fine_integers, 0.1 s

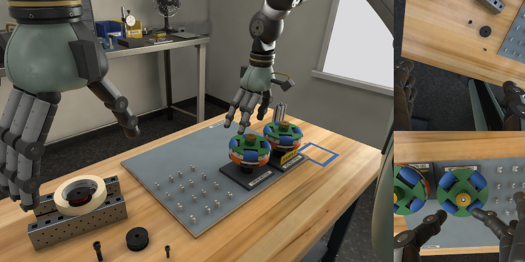R 416 -203 195, 0 1 -100, 22 98 1, 36, tips 0 -28 145, 23 83 143, 0 26 147, -23 84 142. L 430 279 338, 0 0 -100, 0 -100 0, 126, tips 0 76 145, 23 -74 147, 0 -74 147, -23 -74 147. Base. Camera 168 413 513, 51 -71 -49, -81 -58 0
41579,-20309,19544,3399,31230,166,3593,0,-2758,14478,2303,8321,14268,0,2606,14710,-2303,8360,14228,42956,27921,33789,31407,10,-25,12610,0,7574,14486,2303,-7406,14654,0,-7406,14654,-2303,-7406,14654,0,0,0

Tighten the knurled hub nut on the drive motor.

41882,-22770,22707,3428,31255,135,5715,0,-4015,14478,2303,9656,13418,0,3701,14609,-2303,9695,13379,42998,27881,33770,31404,9,-28,12610,0,7575,14486,2303,-7409,14653,0,-7409,14653,-2303,-7409,14653,-1,-1,-2
